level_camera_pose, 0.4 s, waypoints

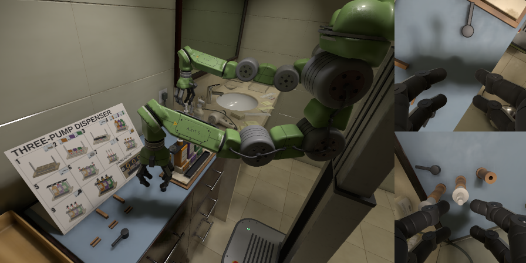R -35 456 1040, 1 100 0, -75 1 -67, 24, tips 18 -20 146, 18 20 146, -18 20 146, -18 -20 146. L -102 518 499, -1 100 0, 100 1 -5, 33, tips 19 24 146, 18 -24 147, -18 -25 146, -18 24 146. Base. Camera 650, 4 52 85, 100 -8 0
R491614510501600500425501433024t500500500i500500500m500500500r500500500 L474629375499600500600501495033t500500500i500500500m500500500r500500500 B500500500

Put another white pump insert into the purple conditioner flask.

R491621510500600500425501433024m500499500
